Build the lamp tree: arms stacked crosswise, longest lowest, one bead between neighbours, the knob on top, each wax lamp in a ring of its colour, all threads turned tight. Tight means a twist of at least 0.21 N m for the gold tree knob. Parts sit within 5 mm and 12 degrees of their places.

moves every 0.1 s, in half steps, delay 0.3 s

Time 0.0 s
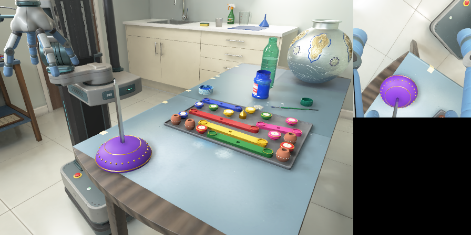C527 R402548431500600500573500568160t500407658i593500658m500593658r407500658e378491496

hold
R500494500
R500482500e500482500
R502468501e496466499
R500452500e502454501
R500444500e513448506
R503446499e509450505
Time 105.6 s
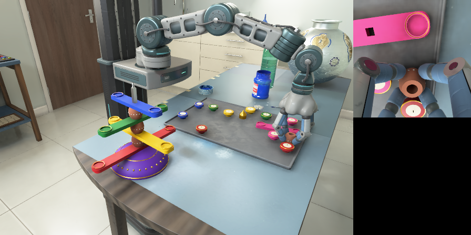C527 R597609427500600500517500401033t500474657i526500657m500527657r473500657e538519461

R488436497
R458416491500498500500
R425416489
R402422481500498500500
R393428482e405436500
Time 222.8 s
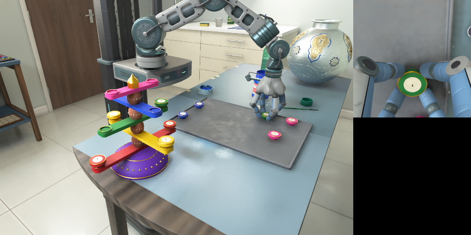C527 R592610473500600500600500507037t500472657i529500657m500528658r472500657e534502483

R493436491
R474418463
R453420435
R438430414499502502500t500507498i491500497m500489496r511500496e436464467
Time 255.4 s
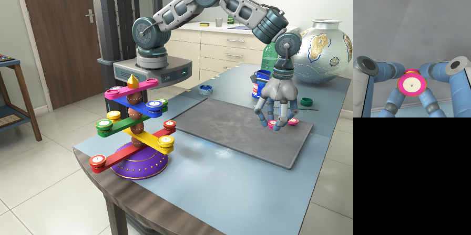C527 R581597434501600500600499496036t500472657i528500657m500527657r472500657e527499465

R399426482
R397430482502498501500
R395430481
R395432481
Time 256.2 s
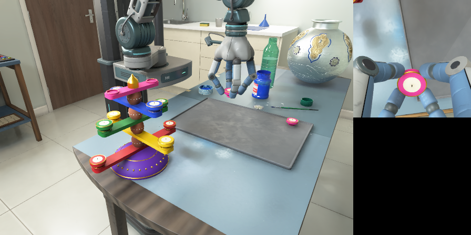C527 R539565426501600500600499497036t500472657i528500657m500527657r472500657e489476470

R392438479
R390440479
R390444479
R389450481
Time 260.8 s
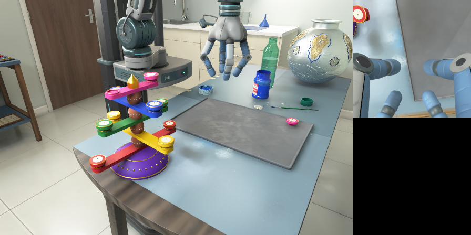C527 R538555436499600500600501498052t500465657i535500657m500536658r464500658e485471478

R618552540
R616554539
R617556537
R615560536
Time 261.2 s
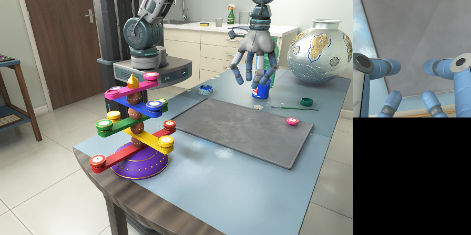C527 R563565445500600501600501497052t500465657i535500657m500536658r464500658e505478475

R611566535498502499500
R606572532e594574513
R596578530
R566574518
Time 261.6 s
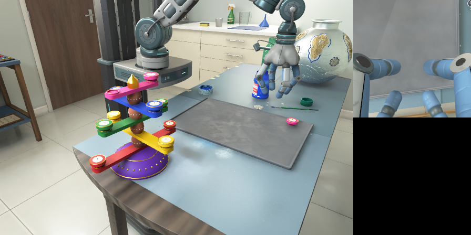C527 R588577453499600501600501497052t500465657i535500657m500536658r464500658e527488476

R539560510
R514534502
R503510497
hold
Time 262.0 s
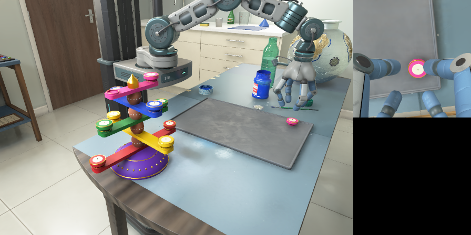C527 R609592460499600500600501496052t500465657i535500657m500536658r464500658e546503479

hold
hold
R501528498
R503556499501500498500
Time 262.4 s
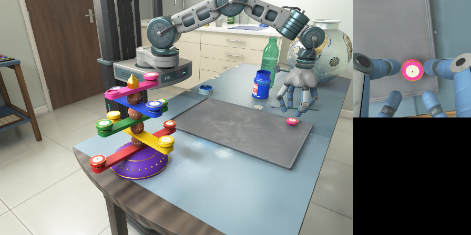C527 R612598461500600500600500496052t500465657i535500657m500536658r464500658e548506479

R503560499
R501544498
R500524500
hold
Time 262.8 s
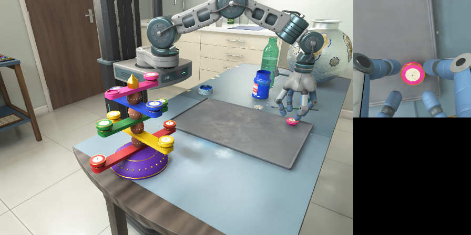C527 R612604461500600500600500496052t500465657i535500657m500536658r464500658e549509479

hold
Rt500504501i496500501m500495500r506500500
hold
Rt500505500i495500500m500495500r506500500
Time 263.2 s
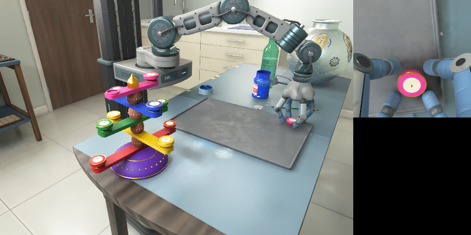C527 R613610461500600500600500496052t500465657i535500657m500536658r464500658e551512478

Rt500506500i494500500m500495500r506500500
Rt500506500i494500500m500495500r506500500
Rt500505500i494500500m500495500r506500500
Rt500502498i496500498m500496498r505500498
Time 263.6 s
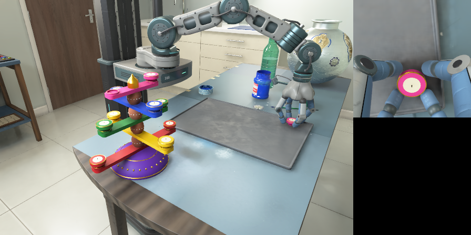C527 R613610461501600500600499496045t500468658i532500658m500532658r469500658e551512478

Rt500505497i491500496m500491496r509500496
Rt500508496i486500493m500487494r514500493
Ri487500494r513500494
hold
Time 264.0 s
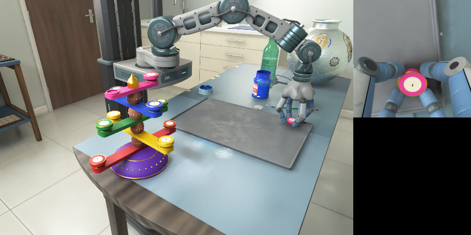C527 R613610461501600500600499496038t500472658i529500658m500529658r472500658e551512478

hold
R494464498
R483430493
R453412478
R421416466500498500500
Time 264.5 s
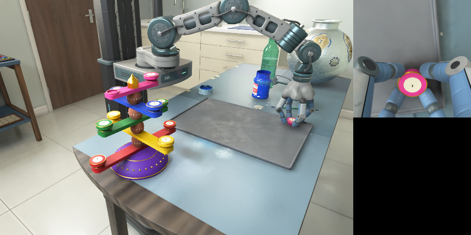C527 R612610461500600500600500496037t500472657i528500657m500528657r473500658e551512478

R400422455
R390430453e401436479
R387438454e397446482
R386442451
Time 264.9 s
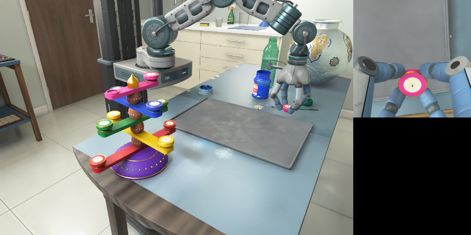C527 R601592455501600500600499497037t500472657i528500657m500528657r473500658e540499477

R384442450
R384444450
R384446450
R382448450
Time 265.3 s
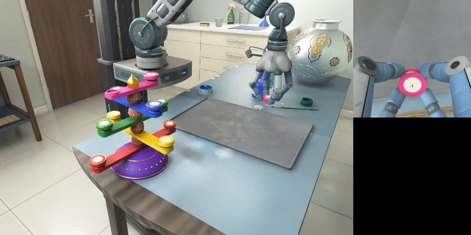C527 R577579445502600500600498497037t500472657i528500657m500528657r473500658e519486473

R382450450
R382450450501498503500
R384450450
R384452450
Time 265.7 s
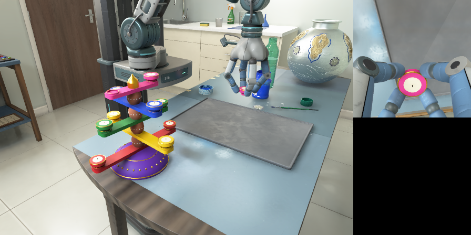C527 R553568435502600500600498497036t500472657i528500657m500528657r473500658e498477472

R383452448
R383452448e431494504
R383454448
R382456450
